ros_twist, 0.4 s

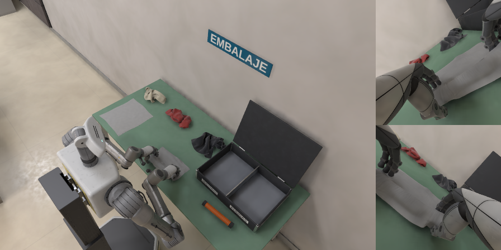R 483 -47 33, 20 1 -98, 97 10 20, 33, tips 14 26 135, 25 74 136, 6 75 136, -11 67 131. L 469 145 32, 15 2 -99, -98 -9 -15, 57, tips 13 -14 134, 25 -87 136, 6 -87 136, -11 -88 131. Base. Camera -128 -791 1603, 47 47 -75, 73 -69 2

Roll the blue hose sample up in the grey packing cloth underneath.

right_twist: {linear: {x: -0.009, y: 0.000, z: 0.003}, angular: {x: 0.04, y: -0.38, z: 0.00}}
right_gripper: {position: 0.018}
right_thumb: {thumb_x: 0.000, thumb_y: 0.000, thumb_z: 0.000}
right_index: {index_x: 0.000, index_y: 0.000, index_z: 0.000}
right_middle: {middle_x: 0.000, middle_y: 0.000, middle_z: 0.000}
right_ring: {ring_x: 0.000, ring_y: 0.000, ring_z: 0.000}
left_twist: {linear: {x: -0.006, y: 0.000, z: -0.005}, angular: {x: -0.04, y: 0.33, z: 0.00}}
left_gripper: {position: 0.057}
left_thumb: {thumb_x: 0.000, thumb_y: 0.000, thumb_z: 0.000}
left_index: {index_x: 0.000, index_y: 0.000, index_z: 0.000}
left_middle: {middle_x: 0.000, middle_y: 0.000, middle_z: 0.000}
left_ring: {ring_x: 0.000, ring_y: 0.000, ring_z: 0.000}
cmd_vel: {linear: {x: 0.000, y: 0.000}, angular: {z: 0.000}}
